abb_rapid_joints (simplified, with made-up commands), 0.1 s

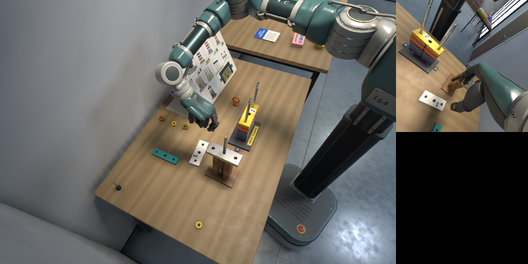R joints 84 88 -104 92 128 -81 -120, 358 -400 214, 8 7 -99, -39 92 3, 57, tips 15 0 124, 21 72 125, 4 72 125, -9 40 60, -21 38 54. Torso joints 765. Base. Camera 688 -46 868, -37 -43 -82, -72 69 -4
MoveAbsJ [83.9,87.5,-103.6,92.2,127.5,-81.4,-119.6], v10, fine, tool0;
g_MoveTo 57.0;
Set_thumb [14.8,0.2,124.3];
Set_index [21.5,72.0,125.2];
Set_middle [4.0,72.4,124.9];
Set_ring [-9.3,39.9,60.2];
Set_little [-21.4,37.9,54.5];
Set_torso [764.9];
Set_base [0.0,0.0,0.0];

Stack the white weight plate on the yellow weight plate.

MoveAbsJ [82.1,81.0,-113.1,84.8,130.7,-73.4,-128.1], v400, fine, tool0;
g_MoveTo 56.8;
Set_thumb [14.8,0.0,124.1];
Set_index [22.1,72.3,125.5];
Set_middle [4.0,72.5,124.9];
Set_ring [-9.5,40.2,60.6];
Set_little [-21.2,37.9,54.4];
